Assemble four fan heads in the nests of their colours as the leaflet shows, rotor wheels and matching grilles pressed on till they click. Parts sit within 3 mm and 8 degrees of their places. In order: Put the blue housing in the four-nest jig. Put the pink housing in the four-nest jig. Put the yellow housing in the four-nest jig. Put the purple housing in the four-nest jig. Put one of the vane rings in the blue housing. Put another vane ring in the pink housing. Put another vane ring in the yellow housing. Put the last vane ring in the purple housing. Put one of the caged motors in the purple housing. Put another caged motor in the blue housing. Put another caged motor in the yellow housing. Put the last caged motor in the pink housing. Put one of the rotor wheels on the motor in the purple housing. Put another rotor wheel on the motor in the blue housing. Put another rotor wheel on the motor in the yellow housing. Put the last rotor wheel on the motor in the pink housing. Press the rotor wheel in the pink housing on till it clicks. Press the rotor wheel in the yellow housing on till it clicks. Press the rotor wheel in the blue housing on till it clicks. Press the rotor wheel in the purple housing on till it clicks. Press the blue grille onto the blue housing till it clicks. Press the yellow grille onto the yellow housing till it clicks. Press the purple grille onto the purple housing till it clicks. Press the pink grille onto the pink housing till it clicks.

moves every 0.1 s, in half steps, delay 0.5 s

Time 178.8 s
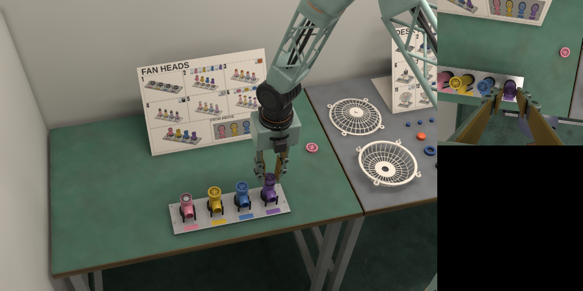C548 R534803492500600500598500521038e568609463

R500510500
R500510498
R500510500
R500510500
R500508500
R498508500
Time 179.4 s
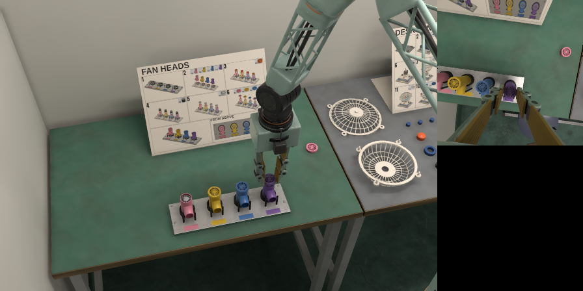C548 R534805492500600500598500522038e566611464

R500510500
R500514500
R500516500
R500518500
hold
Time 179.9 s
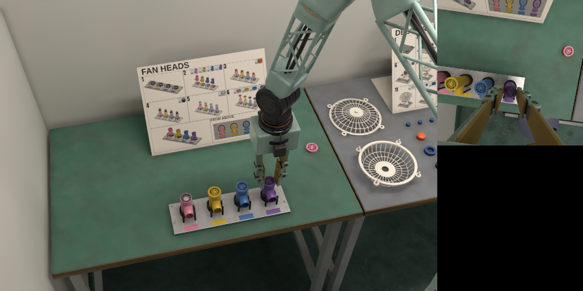C548 R534807492500600500598500522038e565612465

hold
R500514500
R498510500
R498506500
R500500500
